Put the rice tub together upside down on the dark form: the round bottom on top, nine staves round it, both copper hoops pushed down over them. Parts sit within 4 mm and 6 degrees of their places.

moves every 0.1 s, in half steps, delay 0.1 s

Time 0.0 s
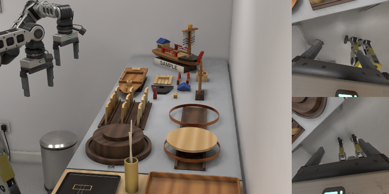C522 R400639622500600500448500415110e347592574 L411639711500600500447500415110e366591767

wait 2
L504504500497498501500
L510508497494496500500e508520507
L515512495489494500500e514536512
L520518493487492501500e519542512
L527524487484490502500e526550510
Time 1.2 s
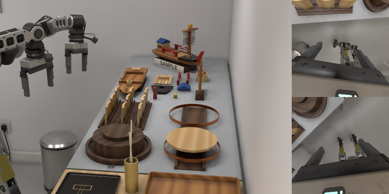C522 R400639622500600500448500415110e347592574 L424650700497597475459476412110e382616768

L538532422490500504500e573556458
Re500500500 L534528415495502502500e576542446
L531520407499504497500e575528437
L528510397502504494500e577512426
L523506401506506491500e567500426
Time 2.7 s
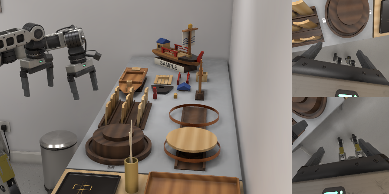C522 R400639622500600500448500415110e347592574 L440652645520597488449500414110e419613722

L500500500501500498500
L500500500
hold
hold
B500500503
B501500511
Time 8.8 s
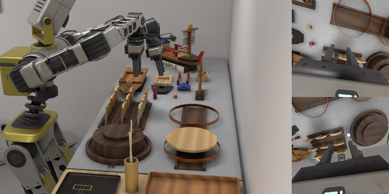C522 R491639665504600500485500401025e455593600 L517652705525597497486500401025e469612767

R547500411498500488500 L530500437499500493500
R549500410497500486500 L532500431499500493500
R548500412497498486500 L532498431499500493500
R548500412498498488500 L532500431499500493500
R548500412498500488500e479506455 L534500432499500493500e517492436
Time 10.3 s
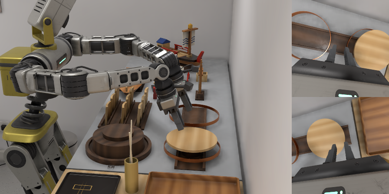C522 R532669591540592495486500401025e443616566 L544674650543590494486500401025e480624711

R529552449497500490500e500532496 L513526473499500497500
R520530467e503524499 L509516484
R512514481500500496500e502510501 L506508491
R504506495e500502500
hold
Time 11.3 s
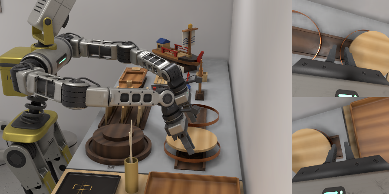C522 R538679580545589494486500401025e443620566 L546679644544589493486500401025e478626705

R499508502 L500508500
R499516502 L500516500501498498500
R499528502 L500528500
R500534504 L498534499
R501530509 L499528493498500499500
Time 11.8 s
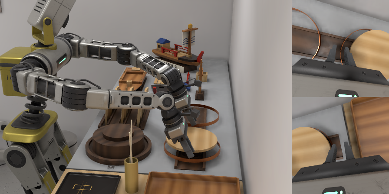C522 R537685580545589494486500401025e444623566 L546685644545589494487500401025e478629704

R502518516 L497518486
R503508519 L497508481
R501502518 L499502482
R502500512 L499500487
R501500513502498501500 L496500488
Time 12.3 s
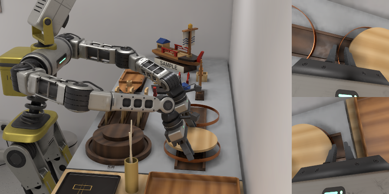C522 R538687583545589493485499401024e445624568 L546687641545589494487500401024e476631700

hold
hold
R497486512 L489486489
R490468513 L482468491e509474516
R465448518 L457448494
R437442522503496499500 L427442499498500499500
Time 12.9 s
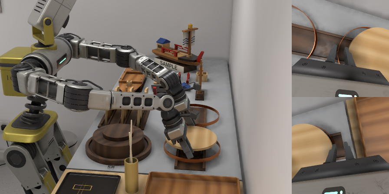C522 R537684584545589493486499401024e444622566 L545684641545589495487501401024e477629702

R415458524 L402458502
R401482527502494501500 L389482503497500501500
R396494527 L386494506497498501500
R396496527504494501500 L384498505497498501500e503482529
R396498527504494500500 L384498505497498501500
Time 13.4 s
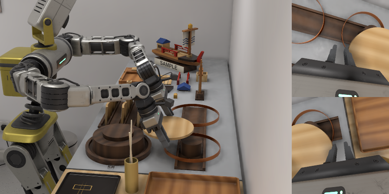C522 R511676587545589493488499401023e424617551 L517676645546589496490501400024e481620718

R396500529 L384498505
R396500529502494501500e432500475 L385498508497500501500
R396498527 L387498506497498503500
R403504526504494501500 L395504505
R415512524 L404510502497500501500e497504475
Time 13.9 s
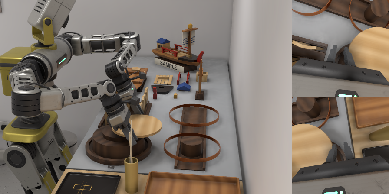C522 R482676591545589494490498400023e404619544 L487677649546589498493501400024e481620719

R440514521 L432512498e497502475
R463510517504496500500 L459510494496500500500
R483508515 L481506493
hold
hold
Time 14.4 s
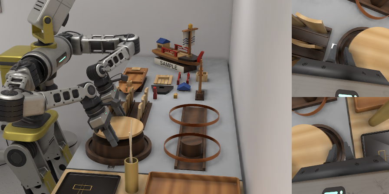C522 R471679593545589495492499400023e397621543 L475679651546589498494501400023e481621716

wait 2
R497500514 L495498491497502501500
R497504514 L495500491
R497510514 L495506491
R498512514 L497510490
R499510513504496500500 L497508490
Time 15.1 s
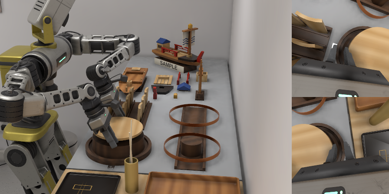C522 R470681593545589496492499400023e398621543 L474681651546589499494502400023e481622716

hold
L497500490498502499500
hold
hold
R498502506 L498498495
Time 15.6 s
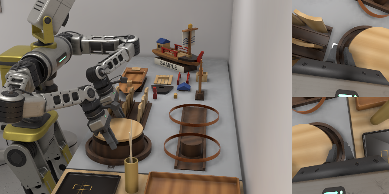C522 R471681594545589496492500400023e397621543 L474681651546589499494502400023e481622715

R497500501 L498498499
R497500492 L501498509
R498496484 L501494518
R500480485 L503480520499496502500
R499464497500504500500 L506466522500488504500
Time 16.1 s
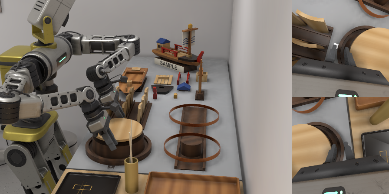C522 R470681591545589498493501400025e393622543 L474680654546589498494501400025e481621719

R496458520499514504500 L517460539501468509500
R495458543499524508500 L525462560502446516500e501468541
R492474574501540513500 L534476576499432523500e497466555
R485492597502556516500 L535492583495422524500e497492572
R482500614501564518500 L537502586492418525500e494512579
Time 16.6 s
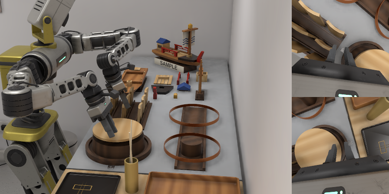C522 R468672603536592488469500405025e418614549 L481672669529595515538503408025e481616733

R481502622505568519500 L537504584488416525500
R480504625509568516500 L538502582485416522500
R479502627511568515500 L537500580482418519500
R479502627513568516500 L535500568481428514500
R480502630516568513500 L530502553484440509500
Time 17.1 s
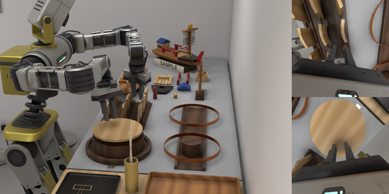C522 R463672637509597479418495442025e453610580 L491672691496599510592508462025e475621758

R482502631517568511500 L521502534490460504500
R484500630518568509500e535508590 L510500517495480502500
R486502620519562506500 L503500508
R490500606518554503500
R494500575513538501500
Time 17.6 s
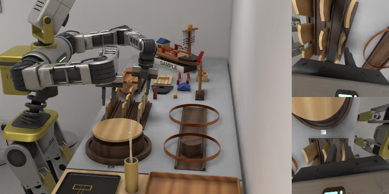C522 R458672672491599495400491499025e462613604 L495672698491600501599509487025e472623764

R498500542507522499500
R500500517504510500500
R500500504
hold
hold
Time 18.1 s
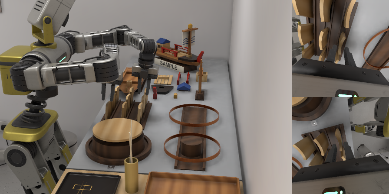C522 R457672680490599501401490514025e463614608 L495672698491600501599509486025e472623764

hold
R501506498 L500506500
R499514497501500498500 L498512499
R498522499 L498520499e500500500
R498526499 L498524499
R498522499 L500520500
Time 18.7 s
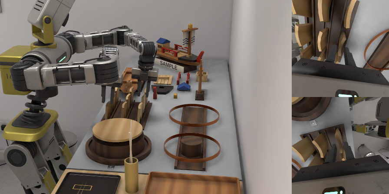C522 R457676680491600501401491514025e463616607 L495676698491600501599509486025e472623764

R500512500 L500512500
R500504500 L500504500
hold
R500500500500500500475 L500500500500500500475
hold
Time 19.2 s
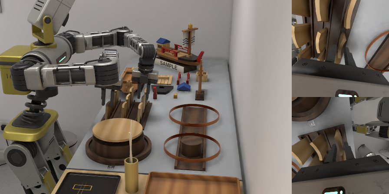C522 R457678680491600501401491514013e463617607 L495678698491600501599509486017e472624764

hold
hold
hold
hold
R500494500 L498486499
R499486497 L498466499
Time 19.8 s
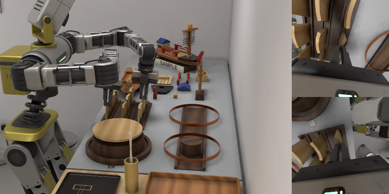C522 R457678680491600501401491514009e463616607 L495677698491600501599509486009e472623764

R496466490 L500430496500506500500
R494446478500498500500 L503402488500514500500
R490432461500496500500 L501404470500534500500e515450463
R486430445500494500500 L502426451500556500500e520446445
R481442430500494500500 L504458437502574501500e522460434
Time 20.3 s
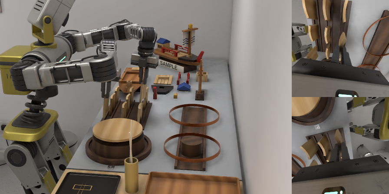C522 R454663672491600502401491511009e461609598 L495655692492600503592509461009e475612757

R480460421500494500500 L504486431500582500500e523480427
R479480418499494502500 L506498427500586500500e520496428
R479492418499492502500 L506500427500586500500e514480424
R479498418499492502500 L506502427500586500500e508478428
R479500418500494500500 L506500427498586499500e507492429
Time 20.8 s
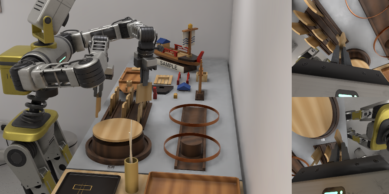C522 R449657649491600502401491504009e450608576 L496653672496599509534510407009e479607736

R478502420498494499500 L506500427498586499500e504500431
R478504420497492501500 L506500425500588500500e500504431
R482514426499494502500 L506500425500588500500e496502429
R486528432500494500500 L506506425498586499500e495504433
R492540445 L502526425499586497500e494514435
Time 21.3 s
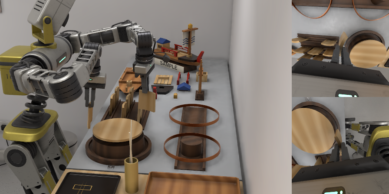C522 R443660628491600501400491498009e433614557 L498653651504600509454509412000e479607716

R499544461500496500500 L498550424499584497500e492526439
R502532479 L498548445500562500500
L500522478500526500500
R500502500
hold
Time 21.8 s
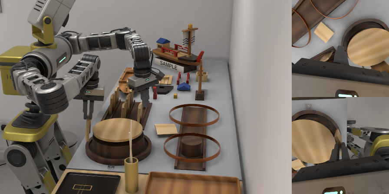C522 R443667622491600501400491496009e427618553 L498662639508600506421510440000e478612707

R500500500
R500500500
L500500500500500500540
L502500501500504500540
R501502498 L504500501500510500540
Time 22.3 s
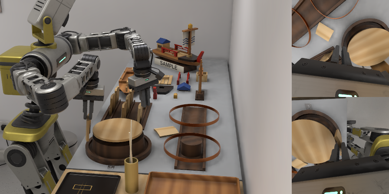C522 R443667622491600501400491496009e427618553 L498662639508600506420510441039e478612707

R501506498 L510500508499524502540
R501508498 L518500514499542502540
R501510498498500499500 L527500518499558504522
R501512498 L529500518499570504500
R505514498 L532502522499574504500
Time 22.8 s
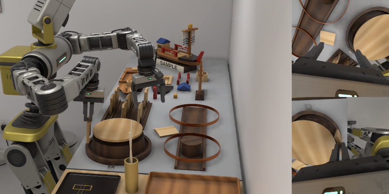C522 R443670622491600500400491497009e427620553 L503662643507600501402507481100e479614712

R507516499 L532502523500576504500e504502523
R511518500 L532504523501576503500e503502519
R513518501 L530510521501576503500e502508516
R511514500 L530536523501578503500e505520509
R504512500 L532562523503578503500
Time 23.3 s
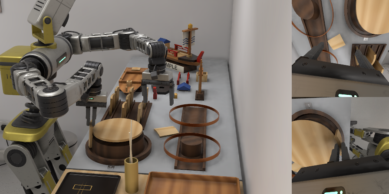C522 R446674621491600500400491497009e428622553 L512665649503600498414504552100e481616716

R503512499 L532582523503576503500
R502512501 L532590523501574503500
R502510501 L526584521502566501500
R502506501 L521570517502554501500
L515546510503536499500
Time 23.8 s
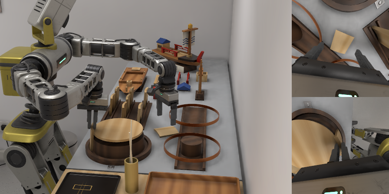C522 R447677621491600500400491497009e428624553 L520688655500600499463501593100e481629716

L509524506503520499500
R500500500 L505510504500510500500
hold
L500500500
hold
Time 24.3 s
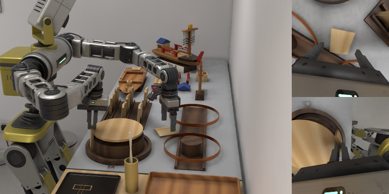C522 R447677621491600500400491496009e428624553 L521691656500600500472500596100e481631716

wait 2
R500500500500500500516 L500502500501500498500
L500506500501498498500
L500518500501496498500e498502499
L499528502501494496500e499508497
L500530500e499508497
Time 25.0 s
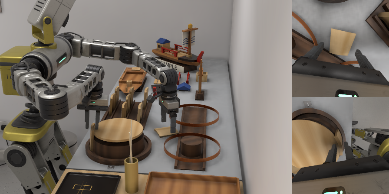C522 R447677621491600500400491497025e428623553 L521695656502600501469500595100e480631716

L500528500e499512497
L502518501
L500508500
hold
hold
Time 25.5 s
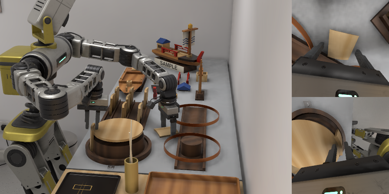C522 R447677621491600500400491496025e428623553 L521699657502600501469500595100e480633715

L500500500500500500460
L500500500500500500460
L500500500500500500460
L500500500500500500460
L500500500500500500490
L500500500500500500490
L500500500500500500490
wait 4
R500494500 L500496500
R500486500 L500488500
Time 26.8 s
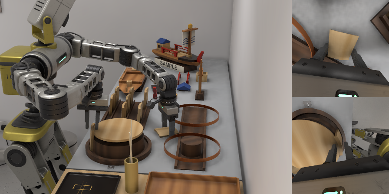C522 R446677621491600500400491496025e428623553 L521699657502600501469500595072e480633715

R500468500 L500470500
R500450500 L500452500
R500438500 L500438500
R500432500 L500428500501502498500
R503430499 L499426497500504489500
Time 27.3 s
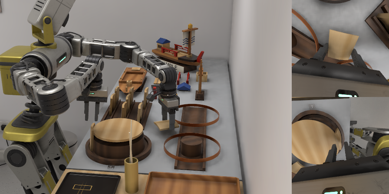C522 R447664621491600500400491497025e428617554 L521687656503600501469500595072e481627717

R505432498e504484501 L498428495498508478500e504452527
R516442493499504502500e500468504 L494434493498514462500
R529452488499506502500 L493444491500520452500
R546464482500508500500 L494458489498522447500
R565478479500510500500 L494472487497522443500
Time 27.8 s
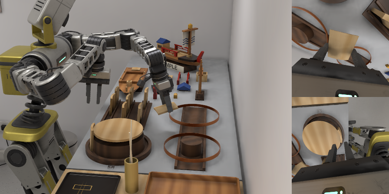C522 R451648619491600500400491500025e429610555 L520669655535594497483509598072e481615727

R580488478498514499500e514480514 L493480486498522441500
R587496481498516499500e520480519 L489486485499524444500
R590500491500516500500e533492526 L489488485499524444500
R591502504500516500500e544496535 L487490484498524441500
R591502521498516499500e552492547 L487488484498524441500
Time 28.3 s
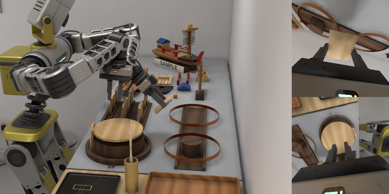C522 R474646615490599501401490514025e437607561 L517664651577562483512512599072e481612730

R586502537499516497500 L485486483498522441500
R583502555501516498500 L483486484496522445500
R581502567500518500500 L483486484497522449500
R577502581498518499500 L487488488499516461500
R573502587499516497500 L490492492500510474500
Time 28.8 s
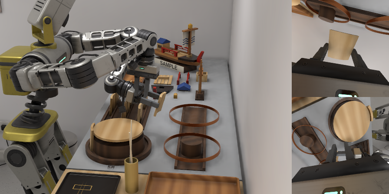C522 R497646629490599503405489529025e453605582 L513661646592516464537502593072e481617726

R560502580501512498500 L495496496499504487500
R548502567501510498500
R531502545501508498500
R516502526
R506502511
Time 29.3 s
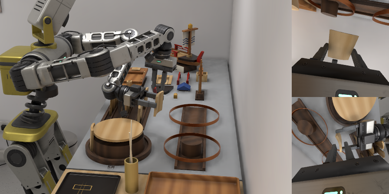C522 R511646646490599503408490539025e460605601 L512660646592508461539499592072e481617725

R503500503
hold
hold
hold
R500504500
R501510498
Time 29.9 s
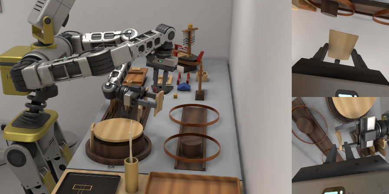C522 R511646647491600504408490539025e460605601 L512660646592508461539499592072e481617725

R499520497502502501500
R498526499
R498526499
R497522501
R497514501
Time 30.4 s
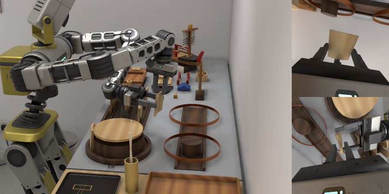C522 R511652647491599504409490539025e460608599 L512660646592508461539499592072e481617725

R500508500
hold
hold
R499500502500500500475
hold
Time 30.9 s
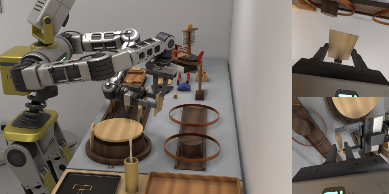C522 R511653647491599504409490539009e461609599 L512660646592508461539499592072e481617725

hold
hold
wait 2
R500500500 L500500500501502498520
hold
L500500500500500500500
